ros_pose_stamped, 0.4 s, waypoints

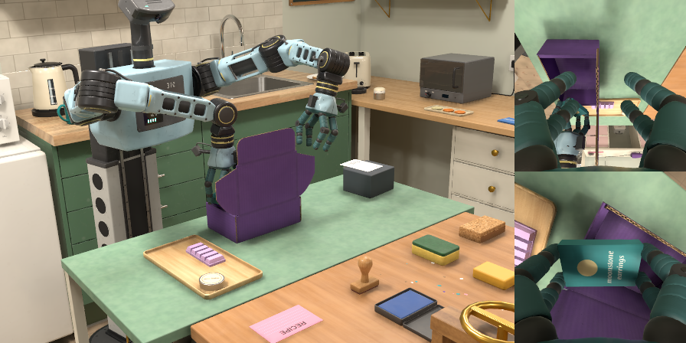R 451 -88 108, -1 -1 -100, -28 96 0, 79, tips 19 -47 131, 19 48 131, -19 48 131, -19 -47 131. L 590 121 220, -8 -33 -94, 97 -23 0, 50, tips 19 33 131, 19 -33 131, -19 -33 131, -19 33 131. Base. Camera 1486 -1147 653, -62 72 -31, 76 65 -4
right_pose: {position: {x: 0.4507, y: -0.0884, z: 0.1084}, orientation: {x: 0.142, y: -0.990, z: 0.003, w: 0.004}}
right_gripper: {position: 0.0786}
right_thumb: {thumb_x: 0.0186, thumb_y: -0.0468, thumb_z: 0.1310}
right_index: {index_x: 0.0186, index_y: 0.0479, index_z: 0.1311}
right_middle: {middle_x: -0.0186, middle_y: 0.0476, middle_z: 0.1312}
right_ring: {ring_x: -0.0186, ring_y: -0.0472, ring_z: 0.1312}
left_pose: {position: {x: 0.5895, y: 0.1209, z: 0.2204}, orientation: {x: 0.773, y: 0.611, z: -0.136, w: 0.108}}
left_gripper: {position: 0.0501}
left_thumb: {thumb_x: 0.0186, thumb_y: 0.0330, thumb_z: 0.1310}
left_index: {index_x: 0.0186, index_y: -0.0332, index_z: 0.1312}
left_middle: {middle_x: -0.0186, middle_y: -0.0332, middle_z: 0.1312}
left_ring: {ring_x: -0.0186, ring_y: 0.0328, ring_z: 0.1314}
base: {forward: 0.0000, left: 0.0000, turn_left: 0.000}

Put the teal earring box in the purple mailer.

right_pose: {position: {x: 0.4872, y: 0.0128, z: 0.1028}, orientation: {x: -0.116, y: -0.993, z: 0.001, w: 0.003}}
right_gripper: {position: 0.0638}
right_thumb: {thumb_x: 0.0186, thumb_y: -0.0357, thumb_z: 0.1310}
right_index: {index_x: 0.0186, index_y: 0.0305, index_z: 0.1310}
right_middle: {middle_x: -0.0186, middle_y: 0.0303, middle_z: 0.1311}
right_ring: {ring_x: -0.0186, ring_y: -0.0300, ring_z: 0.1311}
left_pose: {position: {x: 0.5896, y: 0.1218, z: 0.2203}, orientation: {x: 0.772, y: 0.611, z: -0.136, w: 0.108}}
left_gripper: {position: 0.0497}
left_thumb: {thumb_x: 0.0186, thumb_y: 0.0332, thumb_z: 0.1312}
left_index: {index_x: 0.0186, index_y: -0.0327, index_z: 0.1315}
left_middle: {middle_x: -0.0186, middle_y: -0.0327, middle_z: 0.1315}
left_ring: {ring_x: -0.0186, ring_y: 0.0327, ring_z: 0.1315}
base: {forward: -0.0001, left: 0.0001, turn_left: 0.000}
